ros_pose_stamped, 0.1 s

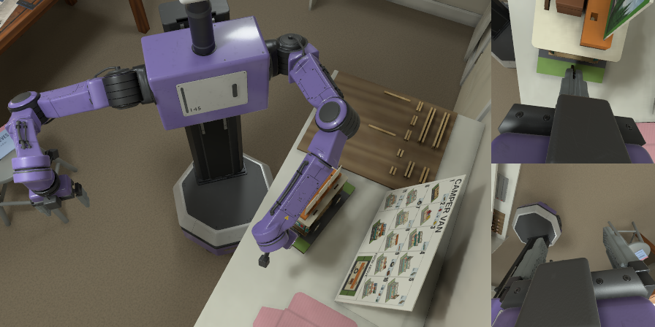R 329 -461 231, 0 0 -100, 0 -100 0, 94. L 493 126 79, -30 36 -88, 80 59 -3, 3. Base. Camera 918 -74 1298, -48 10 -87, 24 97 -3
right_pose: {position: {x: 0.3292, y: -0.4606, z: 0.2308}, orientation: {x: -1.000, y: -0.001, z: 0.000, w: 0.001}}
right_gripper: {position: 0.0940}
left_pose: {position: {x: 0.4934, y: 0.1261, z: 0.0789}, orientation: {x: -0.440, y: -0.864, z: -0.096, w: 0.225}}
left_gripper: {position: 0.0030}
base: {forward: 0.0000, left: 0.0000, turn_left: 0.000}

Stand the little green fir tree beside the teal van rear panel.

right_pose: {position: {x: 0.3292, y: -0.4602, z: 0.2310}, orientation: {x: -1.000, y: -0.001, z: 0.000, w: 0.001}}
left_pose: {position: {x: 0.4871, y: 0.1300, z: 0.0767}, orientation: {x: -0.442, y: -0.874, z: -0.090, w: 0.181}}
left_gripper: {position: 0.0003}
